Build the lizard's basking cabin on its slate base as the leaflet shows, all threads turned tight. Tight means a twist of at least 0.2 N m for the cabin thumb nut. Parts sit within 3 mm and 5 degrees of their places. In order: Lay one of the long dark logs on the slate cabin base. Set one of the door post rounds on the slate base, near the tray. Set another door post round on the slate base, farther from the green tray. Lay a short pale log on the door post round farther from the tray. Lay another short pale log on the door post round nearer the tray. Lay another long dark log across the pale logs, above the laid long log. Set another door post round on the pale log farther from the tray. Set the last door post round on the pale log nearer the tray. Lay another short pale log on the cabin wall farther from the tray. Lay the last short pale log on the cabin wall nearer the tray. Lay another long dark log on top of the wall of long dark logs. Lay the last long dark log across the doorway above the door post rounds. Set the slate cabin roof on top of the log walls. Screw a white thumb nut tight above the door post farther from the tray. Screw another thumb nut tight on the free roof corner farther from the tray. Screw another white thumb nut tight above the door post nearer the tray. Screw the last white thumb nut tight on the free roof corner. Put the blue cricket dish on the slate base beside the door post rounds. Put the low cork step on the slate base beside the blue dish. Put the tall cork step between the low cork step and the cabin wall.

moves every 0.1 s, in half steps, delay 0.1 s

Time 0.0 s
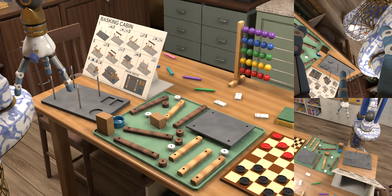C529 R420629509500600500409501541142t500418647i571541647m429541647e340552516

hold
R501490502500502500500t500506500i495497500m505497500
R501474502500506500500t500512500i490494500m510494500
R510460507500512500500t500511500i490494500m510494500
R522454516500522500500t500509499i491495499m509495499
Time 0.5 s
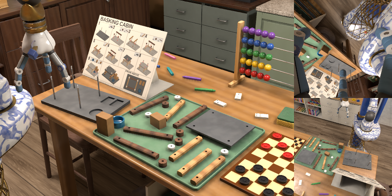C529 R421626509501600500410501544130t500427647i563536647m437536647e340551517

R537472527500530500500t500506500i491495500m509495500
R548504534500536500500t500505500i490495500m510495500
R551528535500538500500t500506500i490494500m510494500
R547538533500538500500t500507500i490494500m510494500
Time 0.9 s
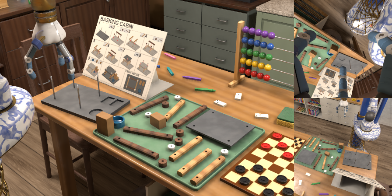C529 R429623515500600499422501563107t500436647i552530647m448530647e347547524

R541542529500538500500t500508500i490494500m510494500
R539544529502538499500t500508500i490494500m510494500
R537542527502538499500t500508500i490494500m510494500
R536540525499538498500t500508500i490494500m510494500e579500620
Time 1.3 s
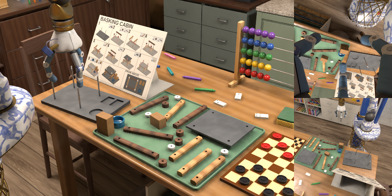C529 R437632521499600500442500582081t500446647i540523647m460523647e361543538

R539540526499538498500t500508500i489494500m511494500
R538542524500540497500t500511500i495497500m505497500
R537542523500540497500t500512500i495497500m505497500
R535540524499538498500t500512500
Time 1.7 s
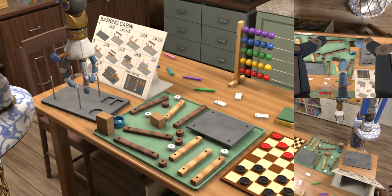C529 R445640527500600500467500595058t500457647i530517647m470517647e377545561

R536540525500538500500t500503500i495497499m505497499
R537540527502538499500t500510497i484491494m516491494
R537542527500538497500t500504500i499500500m501500500
R539544529499538498500t500508498i495497498m505497498e549536543
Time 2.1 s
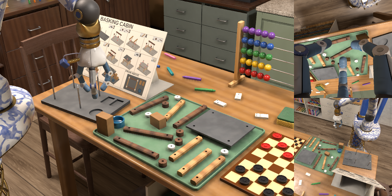C529 R454650533500600500499500600034t500470645i519511644m481511644e392552573

R541546529500538500500t500499501i508504502m492504502e551540542
R544550532502538499500e550544537
R547554533500536497500m494503502
R550560537500536497500
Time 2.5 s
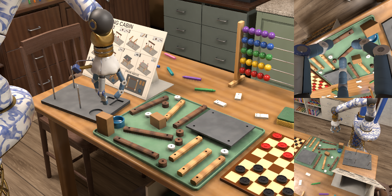C529 R463661540500600500526500597044t500469646i526514646m474515646e403562581

R558566542500526497500i501501501
R565570544502512499500
R569574549e554568522
R569576549
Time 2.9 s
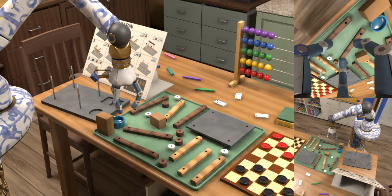C529 R474674548499600500538500593046t500469646i527515647m473515647e412571585

R563572545
R557564540
R547552533
R536538525
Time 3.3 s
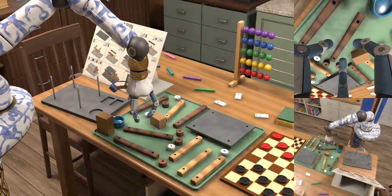C529 R486689557499600500538500593046t500469646i527516647m473515647e422586588

R522522516
hold
hold
hold
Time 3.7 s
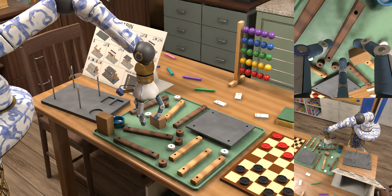C529 R490693560500600500537500593046t500469646i527516647m473515647e425592588

hold
R500502500
R497520500
R497540500497500500500e509524508
R497552500e512532509
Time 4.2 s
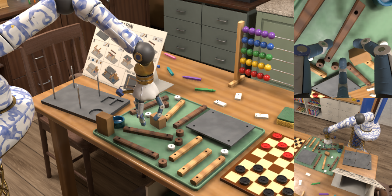C529 R490695560500600501537499593046t500469646i527516647m473515647e425592588

R498552501e512530503
R499542498e512524499
R499528498e507516500
R499514498
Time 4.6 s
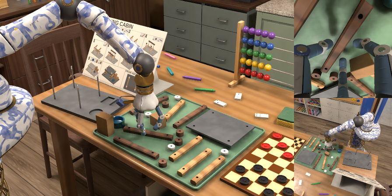C529 R490705560500600499537501593046t500469646i527516647m473515647e428598589

hold
hold
R500500500t500504500i495497500m505498500
hold
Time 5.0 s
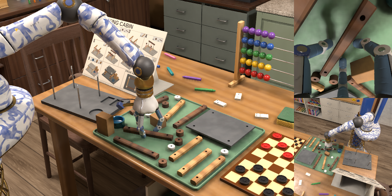C529 R490707560500600499537501593046t500469646i527515647m473515647e428599589

Rt500504500i495497500m505498500
Rt500504500i495497500m505497500
Rt500504500i495497500m504497500
Rt500504500i495497500m504497500
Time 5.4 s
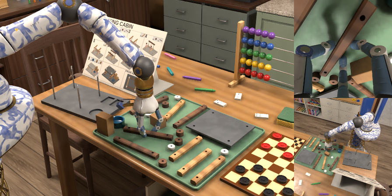C529 R490707560500600499537501593033t500475646i521512647m479512647e428599589

Rt500499500i499500500m505497500
Rt500499500m505497500
Rm505496499
Rt500503499i496497498m502498498
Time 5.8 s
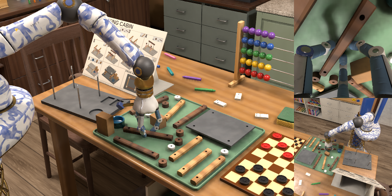C529 R490707560500600499537501593029t500474647i519511647m484510647e428599589

Rt500507498i492495497m505496497
Rt500508497i491494496m506496496
Ri494496497m505496497
Rt500508497i498496498m503495498
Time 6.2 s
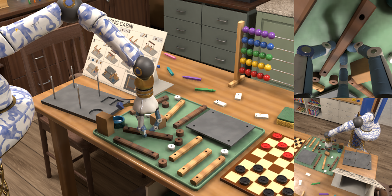C529 R490707560500600499537501593022t500475646i513509645m487510645e428599589

Rt500506498i500496499m501495499
Rm501494499
hold
R500492500t500507498i500495500m500494499
R500478500
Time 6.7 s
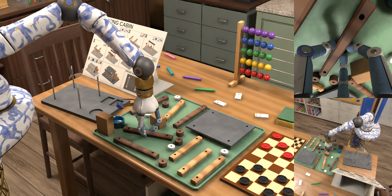C529 R490707560500600499537501593021t500475647i513509645m487509645e428599589

R496462505i496496498m504496497
R488448514
R475444533500502500500
R458448554500504500500e450456540
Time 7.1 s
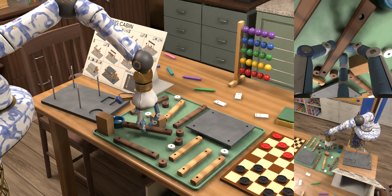C529 R489700561501600499537500593021t500475647i512509645m488509645e425594590

R446454572498504501500i498496498m502496499e440460550
R440462580500506503500e433462550
R438468584500506503500
R435470583498506501500
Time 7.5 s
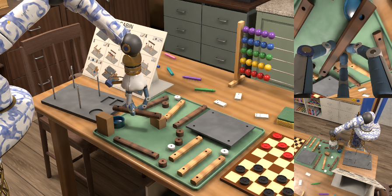C529 R479690574501600499540501592020t500475647i512509645m488509645e413585599

R435472583498506501500
R436470585500506503500e426476538
R438470584500508503500e425482536
R438472584498508501500
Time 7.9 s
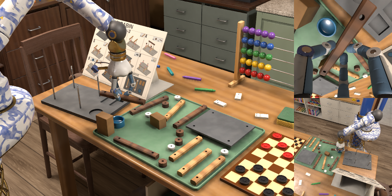C529 R465684592501600498544501590020t500475647i512509644m488509645e397578607

R435472583498506501500
R436472582498506501500
R438472584500508503500e429492518
R439470582500508503500
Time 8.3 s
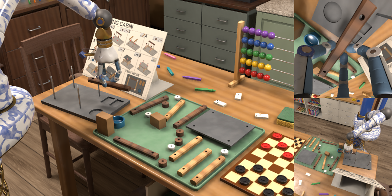C529 R451678609500600497549502587020t500475647i512509644m488509645e381574612

R438472584500506503500
R435472583498506501500i499495499m501495499
R436474582498506501500e440502510
R436476582e446506510
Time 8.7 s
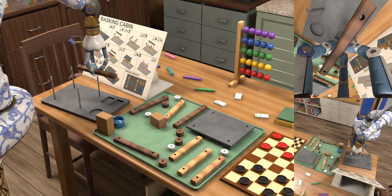C529 R438672627500600496554503584020t500475647i512509645m488509645e367573615

R441488578500504503500e456510511
R448504568500504503500e467516512
R465520546
R482530523501502502500
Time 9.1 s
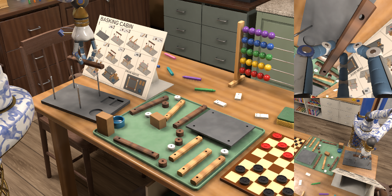C529 R424670644499600495557505582020t500475647i512509645m488509645e356576618

R496528505
hold
hold
hold
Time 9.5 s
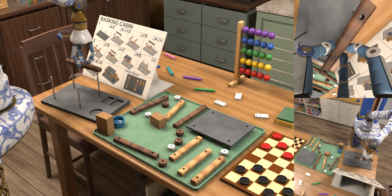C529 R423674646498600496557505582020t500475647i512509645m488509645e357577619

R500500500
hold
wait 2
R500506500499500498500
R500512500496498498500
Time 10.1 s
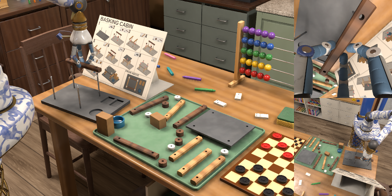C529 R423674646498600496557504582020t500475647i512509645m488509645e357577619

R500512500
R501508502
R500506500
R500508500t500508497i499495499m500495499
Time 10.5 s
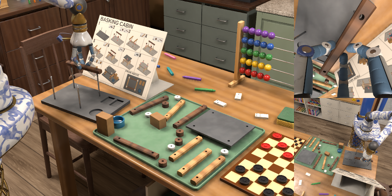C529 R423677646499600494556506582020t500475647i512509645m488509645e357579620

R500508500
R500508500
hold
hold
